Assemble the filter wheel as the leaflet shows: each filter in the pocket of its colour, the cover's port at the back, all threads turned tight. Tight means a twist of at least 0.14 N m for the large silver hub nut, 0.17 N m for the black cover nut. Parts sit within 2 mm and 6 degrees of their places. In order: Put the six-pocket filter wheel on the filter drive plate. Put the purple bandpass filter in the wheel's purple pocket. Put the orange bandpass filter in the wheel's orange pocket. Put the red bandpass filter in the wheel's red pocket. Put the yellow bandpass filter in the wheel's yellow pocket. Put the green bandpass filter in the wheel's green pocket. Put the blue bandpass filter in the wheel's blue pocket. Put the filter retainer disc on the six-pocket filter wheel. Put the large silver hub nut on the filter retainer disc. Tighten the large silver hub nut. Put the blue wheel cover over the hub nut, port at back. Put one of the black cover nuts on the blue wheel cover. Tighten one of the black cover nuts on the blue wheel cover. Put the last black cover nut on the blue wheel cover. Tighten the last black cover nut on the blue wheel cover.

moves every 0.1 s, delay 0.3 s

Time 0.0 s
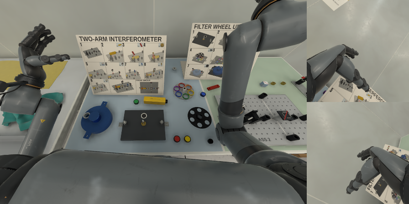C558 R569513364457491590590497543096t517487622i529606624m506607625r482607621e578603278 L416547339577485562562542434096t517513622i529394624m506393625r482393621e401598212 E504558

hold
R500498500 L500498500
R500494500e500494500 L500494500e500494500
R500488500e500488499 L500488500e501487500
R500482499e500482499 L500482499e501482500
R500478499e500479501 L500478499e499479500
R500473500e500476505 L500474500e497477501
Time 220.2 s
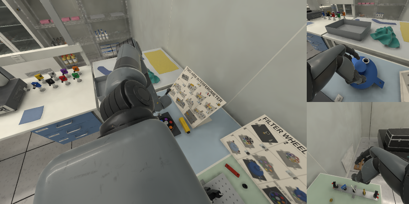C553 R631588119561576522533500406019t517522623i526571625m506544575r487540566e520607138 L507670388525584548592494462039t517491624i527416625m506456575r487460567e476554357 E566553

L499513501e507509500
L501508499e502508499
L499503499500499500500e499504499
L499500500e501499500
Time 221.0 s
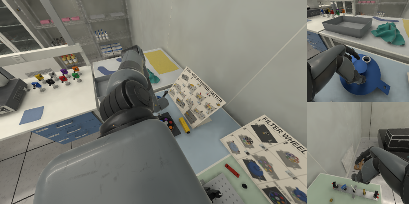C553 R631589119561576522533500406019t517522623i526571625m506544575r487540566e520607138 L505678390525584548593494463039t517491624i527416625m506456575r487460567e479559357 E566553

hold
L501500501
hold
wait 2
Lt500497500i500504500
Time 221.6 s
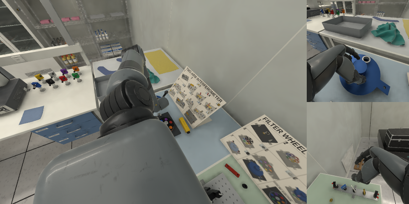C553 R631589119561576522533500406019t517522623i526571625m506544575r487540566e520607138 L505678390525584548593494463039t517491624i527416625m506456575r487460567e479559357 E566553

hold
Lt500497500i500505500
Lt500497500i500505500
Li500505500
Lt500498500i500505500
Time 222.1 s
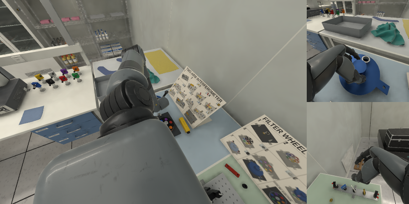C553 R631589119561576522533500406019t517522623i526571625m506544575r487540566e520607138 L505678390525584548593494463034t517489624i527420625m506456575r487460567e479559357 E566553

Lt500497500i500505500
Lt500496500i500501500
L500500499t500496500
Lt500492499i499510498m500500499r500500499
Lt501481496i498522494m500500497r500500497
Lt502470492i497532489
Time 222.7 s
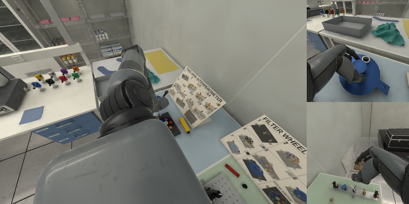C553 R631589119561576522533500406019t517522623i526571625m506544575r487540566e520607138 L505678390525584548593494463029t517486624i526425625m506456575r487460567e479559357 E566553

Lt503469492m500500497r500500497
L499498500t504468492i498531489m500500497r500500497
L499493500m500500497r500500497
L500482500t505469492m500500497r500500497
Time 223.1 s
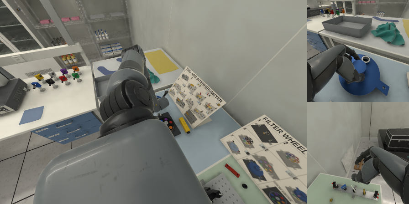C553 R631589119561576522533500406019t517522623i526571625m506544575r487540566e520607138 L505678390525584548593494463025t516483623i526427625m506456573r487460564e479559357 E566553

L501470498500502500500
L502458494500506500500t508469492m500500497r500499497
L503459488500510500500
L505474483500514500500
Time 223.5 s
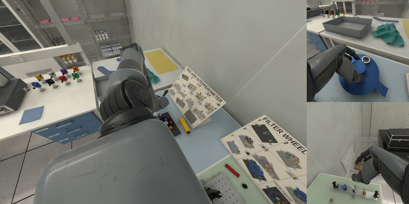C553 R631588119561576521533500406019t517522623i526571625m506544575r487540566e520607138 L505673390525584548592494462025t513483623i526428625m506456569r487460560e476553357 E566553

L505489480501517500500m500500497r500499498
L506496479501518500500
L507499479500518500500
L507500479500518500500
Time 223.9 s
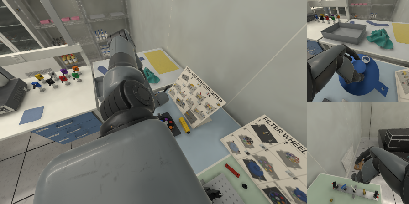C553 R631589119561576522533500406019t517522623i526571625m506544575r487540566e520607138 L507659384533584543585494447025t514483623i526428625m506456566r487459558e468544356 E566553

L506499478500518500500t508468492m500499499r500499500
L506499478500518500500
L506499479500518500500
L507499479500518499500
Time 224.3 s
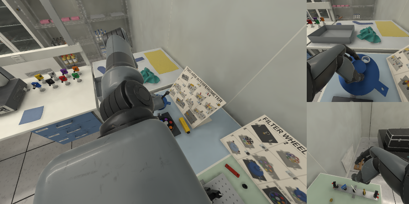C553 R631589119561576521533500406019t517522623i526571625m506544575r487540566e520607138 L510659374543584532567494426025t514483623i526428625m506456564r487458557e465543354 E566553

L506499479500518499500
L506499479500518500500
L507498479500518500500
L507498479500518500500
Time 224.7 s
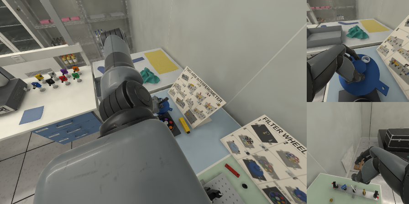C553 R631589119561576522533500406019t517522623i526571625m506544575r487540566e520607138 L514659365551584519544494410026t515484624i526428625m506455563r486457557e463543354 E566553

L507499479500518500500
L507499479499518500500
L507499480499518500500
L507499480500518500500
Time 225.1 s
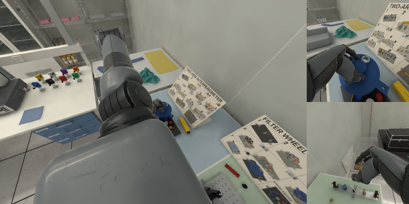C553 R631589119561576522533500406019t517522623i526571625m506544575r487540566e520607138 L517659355554584505518494402026t516484624i526428625m506455563r486457557e462543354 E566553

L507500482500516500500
L505502486500512500500
L503503491500507500500t508468491
hold
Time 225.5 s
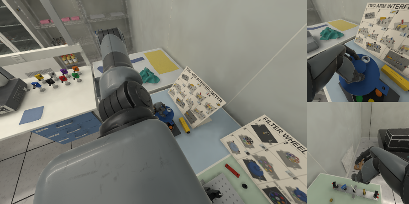C553 R631589119561576522533500406019t517522623i526571625m506544575r487540566e520607138 L520659346553584490491494401026t516484624i526428625m506455563r486457557e462542353 E566553

hold
hold
L502502491499500501500
L505506483498500502500e509510503
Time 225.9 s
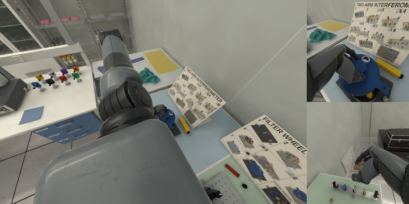C553 R631589119561576522533500406019t517522623i526571625m506544575r487540566e520607138 L521660342552584485482494402026t517484624i526427625m506455563r486457557e462543354 E566553

L505511482e514517504
L505515487499500501500
L502518493
L500518498
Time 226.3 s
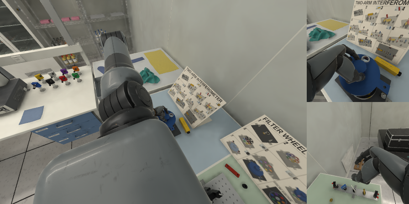C553 R631588119561576522533500406019t517522623i526571625m506544575r487540566e520607138 L523662338551585484483492402026t518484624i526427625m506455563r486457557e466547355 E566553

L499515500
L499512500
L500510499
L501509499
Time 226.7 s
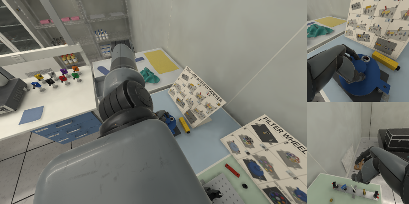C553 R631588119561576522533500406019t517522623i526571625m506544575r487540566e520607138 L523670335550585483483491402026t518484624i526427625m506455563r486457557e470555356 E566553

L500507498t504469492
hold
hold
hold
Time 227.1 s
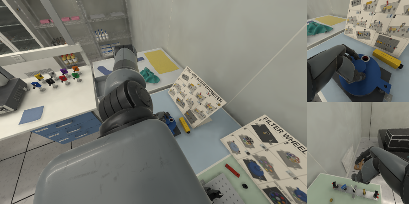C553 R631588119561576522533500406019t517522623i526571625m506544575r487540566e521607138 L524673336551585483482491402026t519483623i526427625m506455563r486457557e472557356 E566553

L500498499
L500489499
L501482499
L500477499
